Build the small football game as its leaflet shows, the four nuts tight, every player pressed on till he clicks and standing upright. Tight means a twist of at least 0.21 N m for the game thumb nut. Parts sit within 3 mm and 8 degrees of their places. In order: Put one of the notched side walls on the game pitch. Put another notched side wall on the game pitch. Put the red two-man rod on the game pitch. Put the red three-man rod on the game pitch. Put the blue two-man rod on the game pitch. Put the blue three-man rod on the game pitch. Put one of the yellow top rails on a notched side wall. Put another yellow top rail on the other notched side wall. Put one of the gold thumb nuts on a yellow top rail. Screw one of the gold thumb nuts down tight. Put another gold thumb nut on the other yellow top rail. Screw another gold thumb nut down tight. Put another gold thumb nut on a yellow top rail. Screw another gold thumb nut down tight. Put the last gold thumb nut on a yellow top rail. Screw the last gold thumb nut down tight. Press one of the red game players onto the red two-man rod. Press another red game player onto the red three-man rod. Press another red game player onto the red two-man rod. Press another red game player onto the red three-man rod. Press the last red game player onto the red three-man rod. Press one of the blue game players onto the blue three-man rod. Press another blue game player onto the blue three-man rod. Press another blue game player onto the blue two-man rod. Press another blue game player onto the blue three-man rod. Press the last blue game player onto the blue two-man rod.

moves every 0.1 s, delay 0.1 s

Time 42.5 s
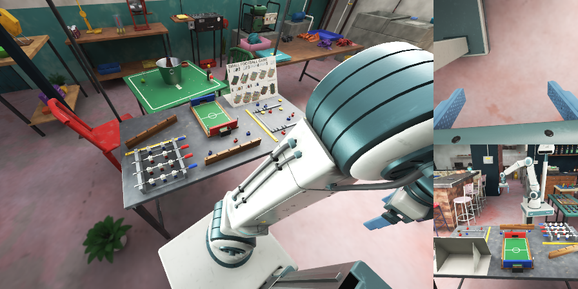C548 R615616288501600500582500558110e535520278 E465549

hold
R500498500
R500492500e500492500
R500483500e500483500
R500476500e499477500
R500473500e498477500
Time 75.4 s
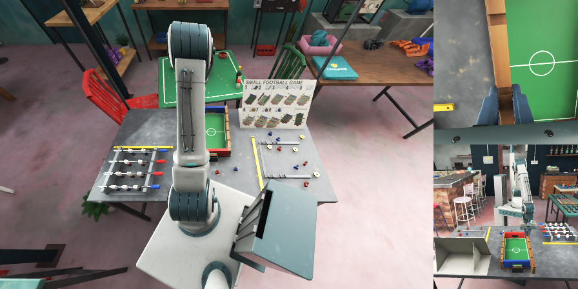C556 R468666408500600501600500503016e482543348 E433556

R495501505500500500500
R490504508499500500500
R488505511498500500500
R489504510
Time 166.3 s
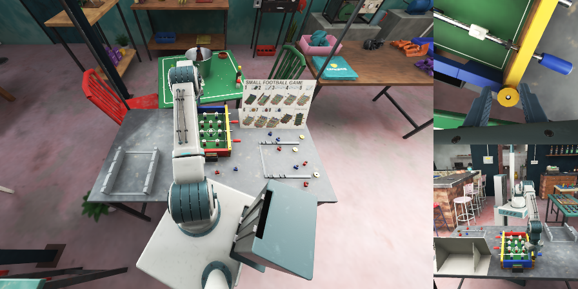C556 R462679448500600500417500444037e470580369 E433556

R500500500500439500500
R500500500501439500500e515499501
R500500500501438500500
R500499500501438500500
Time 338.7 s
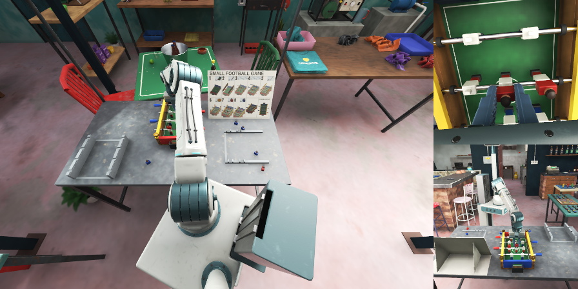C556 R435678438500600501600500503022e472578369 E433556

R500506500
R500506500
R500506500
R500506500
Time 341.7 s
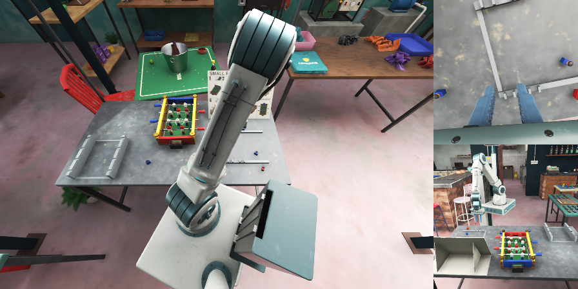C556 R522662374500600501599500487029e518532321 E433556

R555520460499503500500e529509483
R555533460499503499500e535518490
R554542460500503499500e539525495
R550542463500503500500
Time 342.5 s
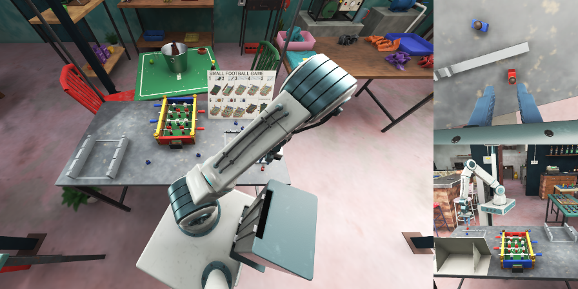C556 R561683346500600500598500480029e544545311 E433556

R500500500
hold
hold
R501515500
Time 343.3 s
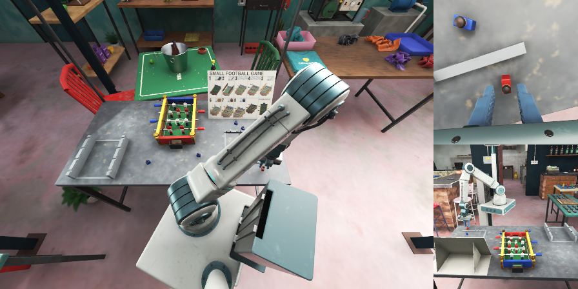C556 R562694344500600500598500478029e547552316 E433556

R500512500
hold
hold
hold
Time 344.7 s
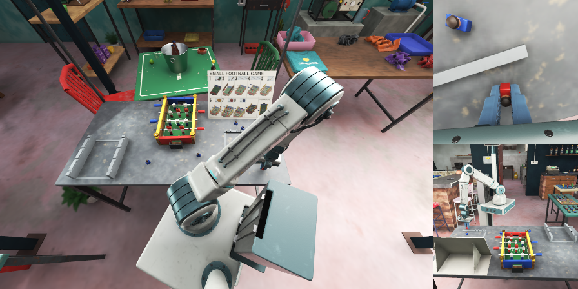C556 R562696345501600500598499478013e548554319 E433556

R469456520500488500500
R457454528500483500500e469467493
R448455534500481500500e467470496
R446458536500480500500
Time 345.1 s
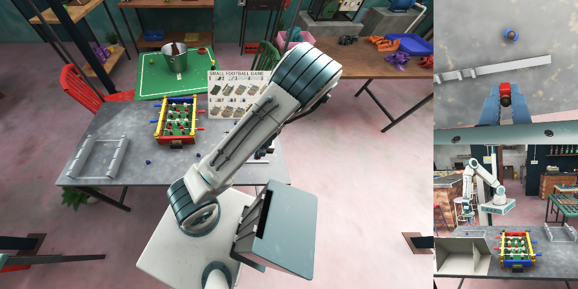C556 R549678354501600501600499496013e537542315 E433556

R445468536500479501500
R445479537500479501500
R445490537500479501500
R445497537500479500500e484506526
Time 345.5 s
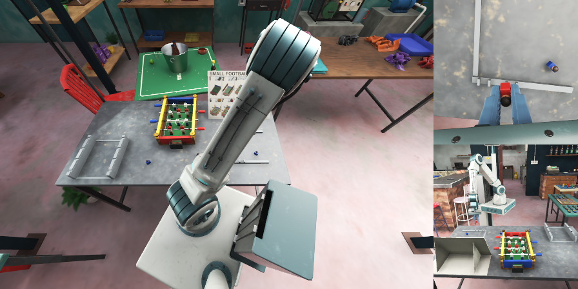C556 R526666369501600501597499525013e525534317 E433556

R445500537500480500500
R445500537500480500500
R445500537500479500500
R445501537500479500500e485515530
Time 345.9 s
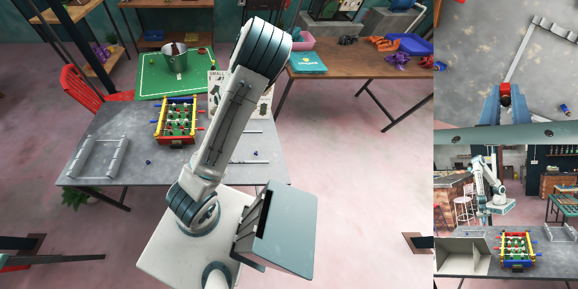C556 R503665384501600501586499552013e518537328 E433556

R445500537500479500500e485518530
R445500537500479501500e484519530
R444500537501479501500e481520531
R444500537501480500500e479523531
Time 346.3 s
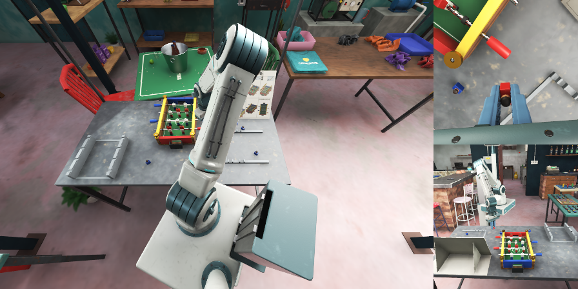C556 R481665399500600500567500574013e512544341 E433556

R445500537501480500500
R445500537500479500500
R445499538500479500500
R444500538501479500500
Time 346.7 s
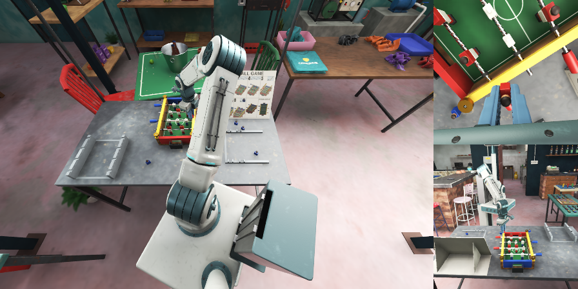C556 R458665413500600500542500591013e502554354 E433556

R444500537501480501500e468534526
R444500536501480500500e465538525
R447501536501480500500
R450503534501481500500
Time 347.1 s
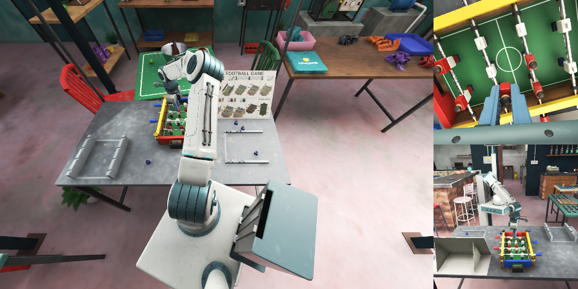C556 R435665428500600500515500599013e489568364 E433556

R461512526501486501500
R475520517501491500500
R489522508501495500500
R496517503
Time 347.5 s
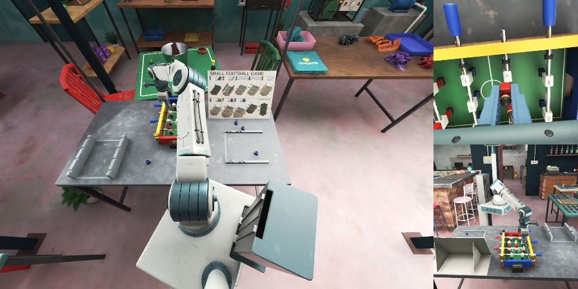C556 R422671437500600501497499600013e474583370 E433556

R500509500
R501503500
hold
hold
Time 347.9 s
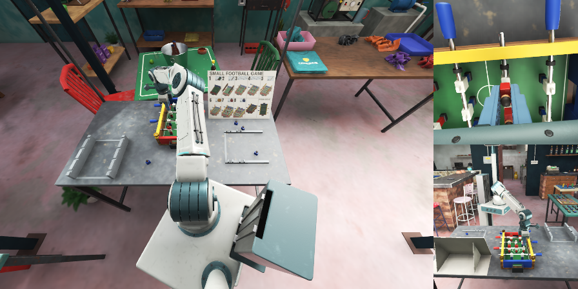C556 R421675438500600501496499600013e472586371 E433556

hold
R500501500
R500503500
R501506500
R501506500
R501505500
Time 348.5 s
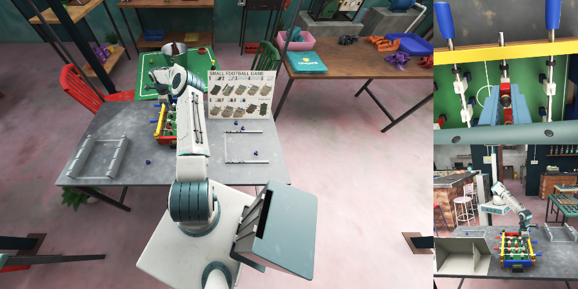C556 R421676438500600501496499600013e472587371 E433556

R500504500
R500505500
R500506500
R500506500
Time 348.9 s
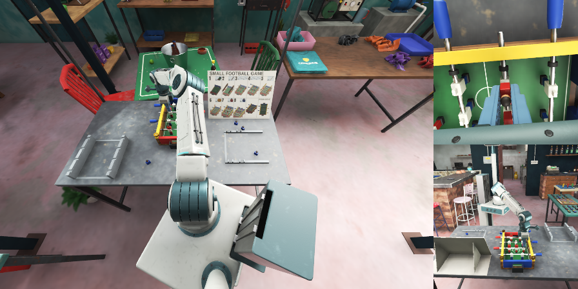C556 R421678438500600501496499600013e472588372 E433556

R500506500
R500506500
R500506500
hold
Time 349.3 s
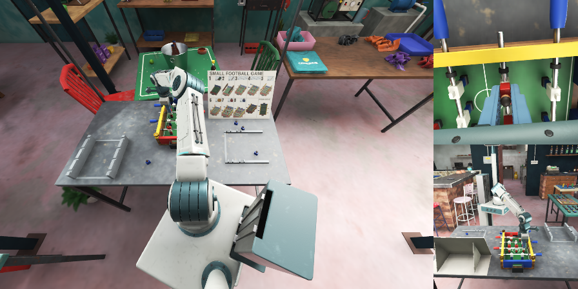C556 R421680438500600501496499600013e472589372 E433556

hold
hold
R500500501
hold
hold
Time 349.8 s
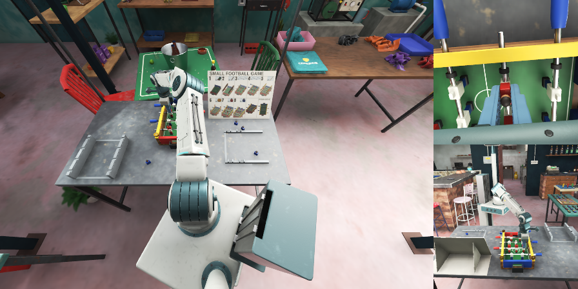C556 R421680438500600501496499600013e471589372 E433556

hold
R500500500500500500500
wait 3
R500502500500500500513
R500503501499500500500
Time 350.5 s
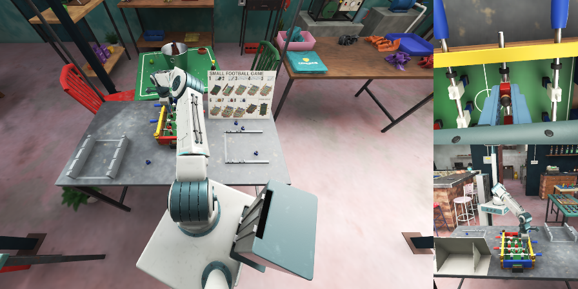C556 R421680438500600501496499600013e471589372 E433556

R500497501
R500487500
R499472495
R497462489500503500500
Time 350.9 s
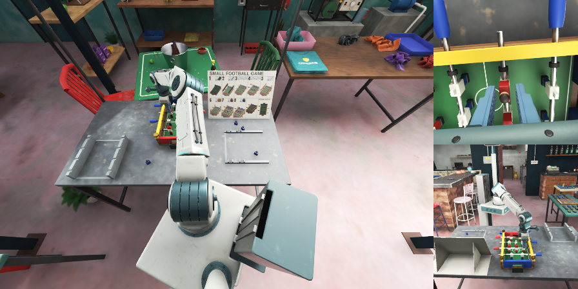C556 R422677438500600500496500600026e471589372 E433556

R493461474500508500500
R490469457500513500500
R487482442500517500500e509453481
R484492435499520500514e504458480
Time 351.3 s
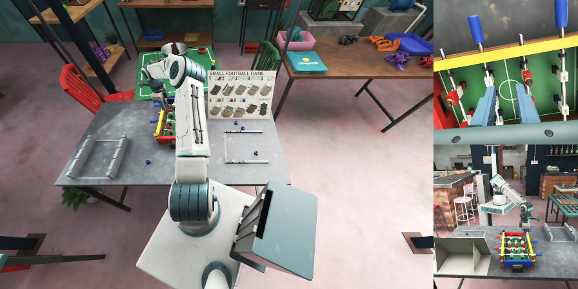C556 R418663425500600501509499600026e474573367 E433556

R483498433499521500500e497462478
R483500432499521500500e490464477
R483504432499521500500e485468477
R483509432499521500500e480473478
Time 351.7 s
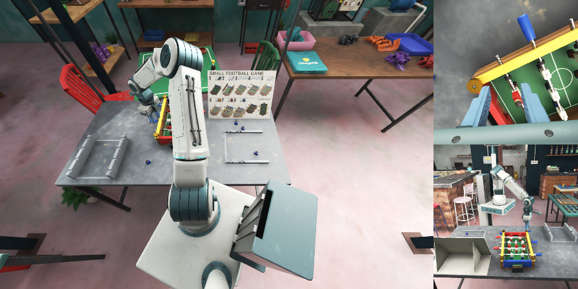C556 R411662399500600500537500593040e473557358 E433556

R483522433499520500500e473483481
R484534433500520500500e465492485
R484542435500520500500
R485542440499519500500
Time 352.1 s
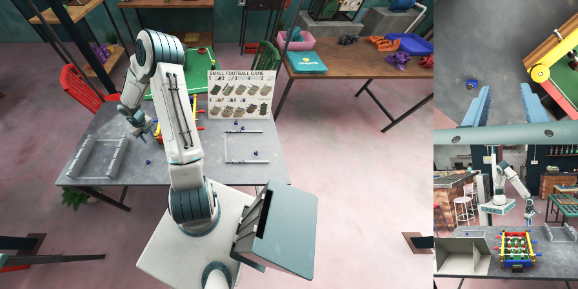C556 R405673371499600500562500579040e463549350 E433556

R488533454499515500500
R493521470500510500500
R497510486
hold
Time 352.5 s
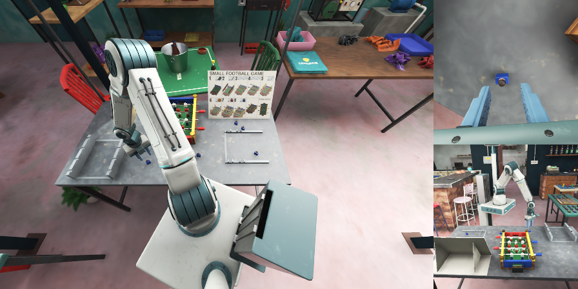C556 R400685354500600500575500566040e446550345 E433556

R500500500
hold
hold
R498515499
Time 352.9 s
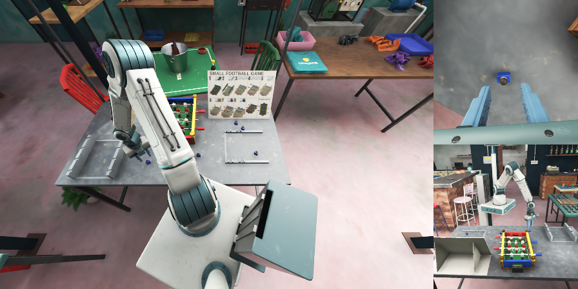C556 R400685354499600500575500566040e445550344 E433556

R497529499500501500500
R498533499
R499525500
R500516500
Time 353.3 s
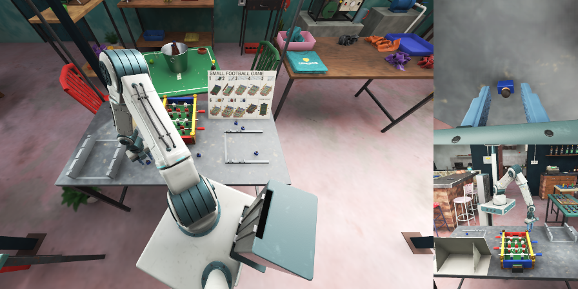C556 R400695354500600500576500565040e439556346 E433556

R500511500
hold
hold
hold
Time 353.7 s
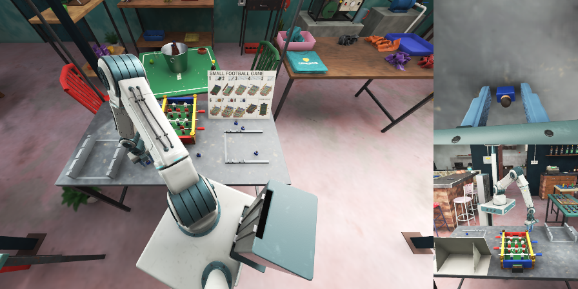C556 R399699354499600500576500565040e435560347 E433556

R500500500500500500472
hold
hold
hold
hold
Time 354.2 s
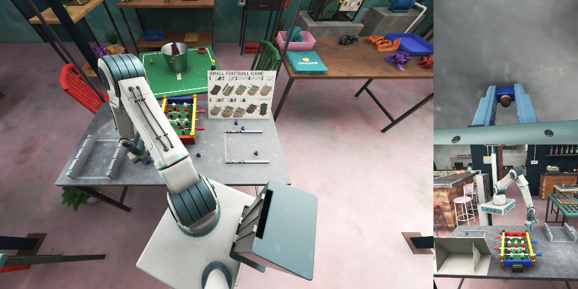C556 R399699354499600500576500565022e435560347 E433556

hold
R501494500
R501486500e511491500
R501473503e520483499
R503462509500502500500e528477498
R508455523500507500500e537475500
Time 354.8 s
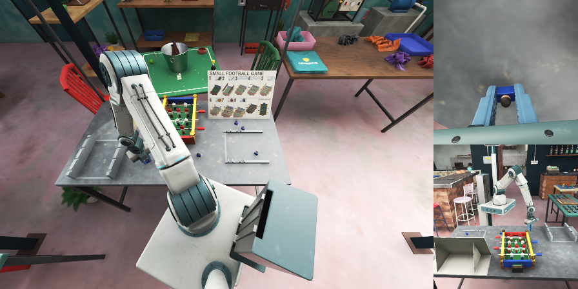C556 R400694354499600500576500565022e439556346 E433556

R513454538500512500500e543479502
R518455553500516500500e544485504
R520458560499518500500
R521468563499519500500
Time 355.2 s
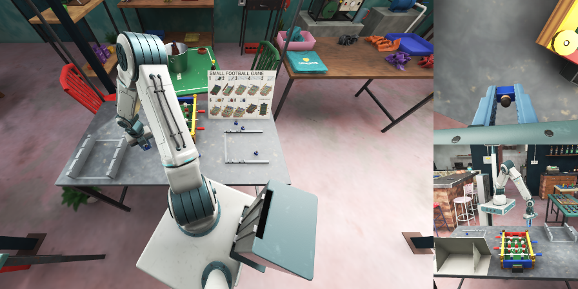C556 R404675368499600501585500553022e455547346 E433556

R521480564500519500500
R522492564500519500500
R522500564500519500500e511522521
R521512562501518500500e508530525
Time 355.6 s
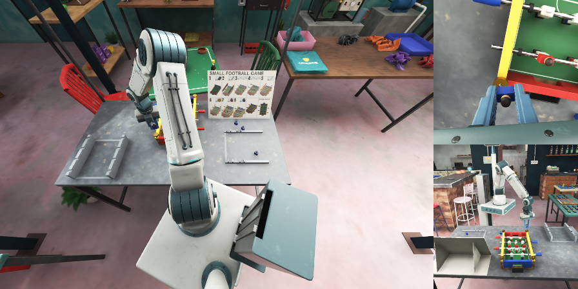C556 R413665394499600500596501529022e465549351 E433556

R519521557501517500500e504535526
R515523543501513500500
R510518528501508500500
R504509513501504500500
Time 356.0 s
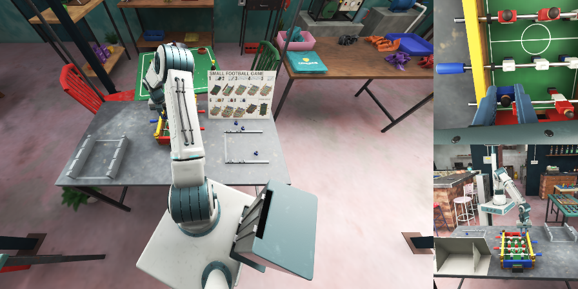C556 R421672416499600500600501506022e468562360 E433556

R501503505
hold
hold
hold
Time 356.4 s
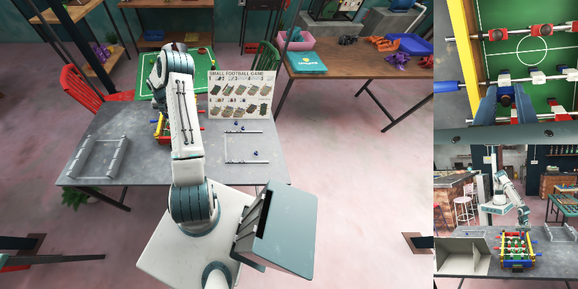C556 R422675420499600501600501503022e467565362 E433556

R499501499
R499503500500499499500
R499505500
R499506500
R499505500
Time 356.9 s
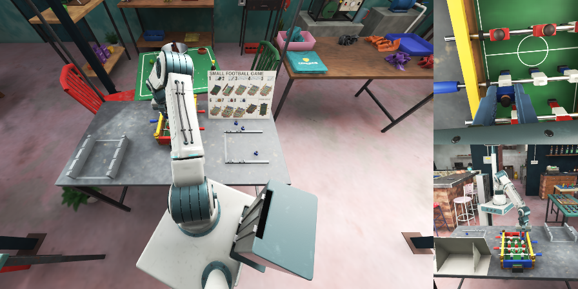C556 R422676420500600500600500504022e466566362 E433556

R499504500
R500504500
R500506500
R500506500
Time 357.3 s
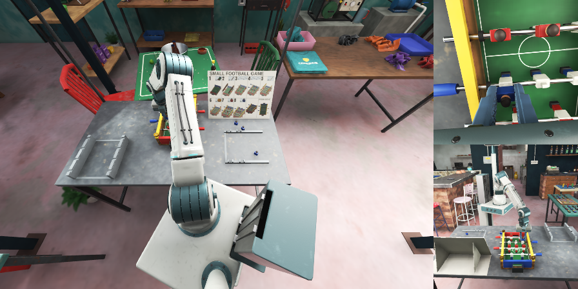C556 R422678420500600501600500504022e466567363 E433556

R500506500
R500506500
R500506500
R500506500
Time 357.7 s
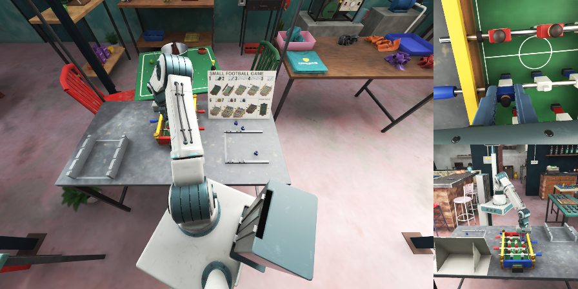C556 R422680420500600501600500504022e465568364 E433556

hold
hold
R500503500500499500513
R500500500
R500491500
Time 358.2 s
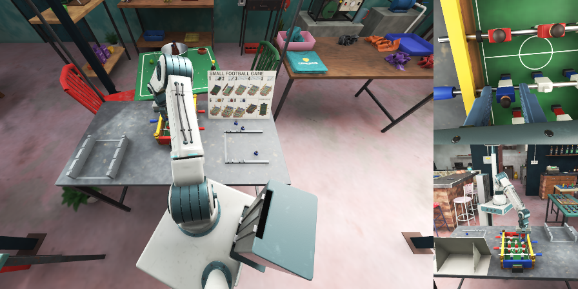C556 R422681420500600500600500504035e465569364 E433556

R500482499
R503471496500501500500
R508463492e512472486
R519461479500502500500e519462479
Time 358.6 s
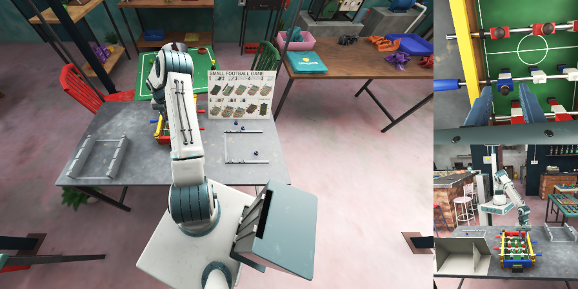C556 R422672419500600501600500504035e466564362 E433556

R531469466500503500500e524457473
R541482455500505500500e526457469
R545492450500505500504e525462469
R547501447499505500500e523468470
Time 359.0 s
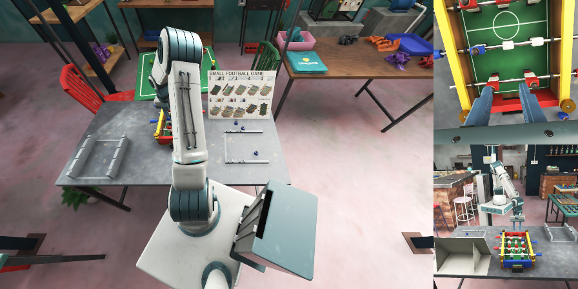C556 R435662405500600501600500499035e475548352 E433556

R547508447499505499500e520474473
R548521447499506499500
R547533448499505500500
R546542450499505500500
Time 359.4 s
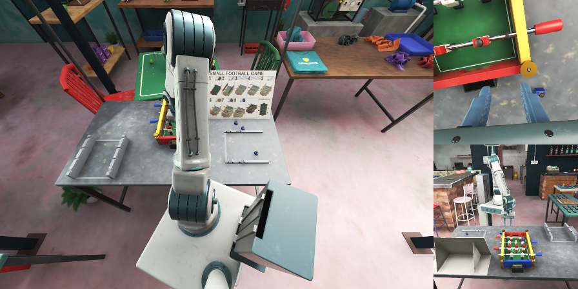C556 R455667384500600501600500492039e483537341 E433556

R542543453500505500500
R532534463500504500500
R521521475
R510510489
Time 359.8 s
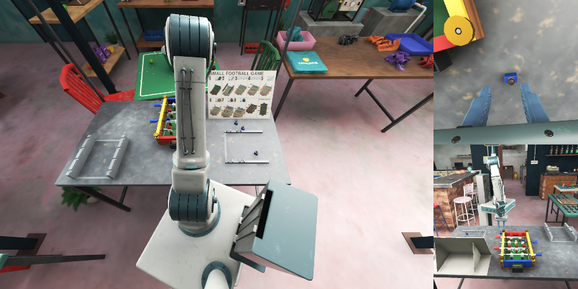C556 R470682367500600501599500486039e483539343 E433556

R503503496
R500500500
hold
hold
R499516501
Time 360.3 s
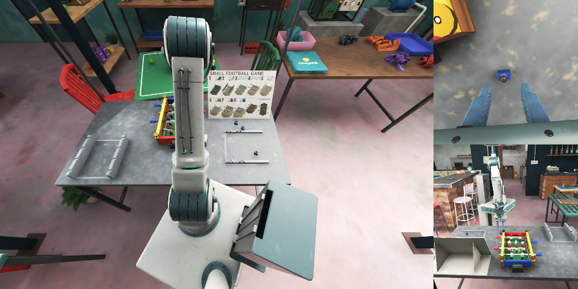C556 R472684365500600501599500486039e482540344 E433556

R497531502500499500500
R497535502
R499527502
R501518500
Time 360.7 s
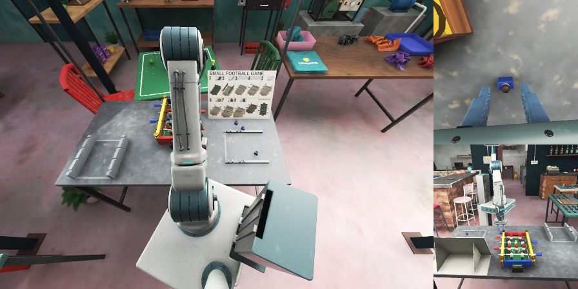C556 R471693365500600500599500487039e476547351 E433556

R500511500
R499505500
R499502500
R500500500
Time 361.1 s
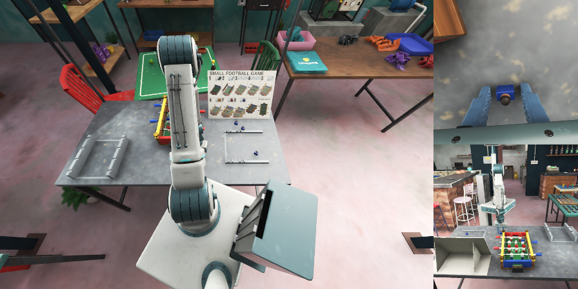C556 R471699366500600501599500487039e473552355 E433556

R501500500500500500472
hold
R500500500
hold
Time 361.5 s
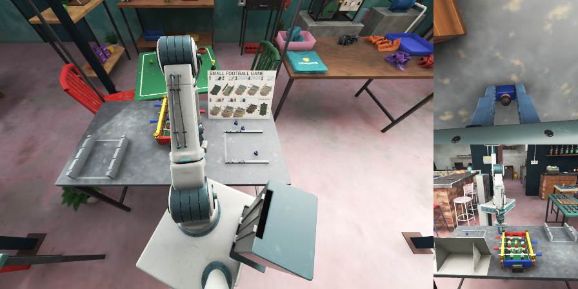C556 R471699366500600501599500487022e473552355 E433556

hold
hold
R500494500
R500486500
R500474500
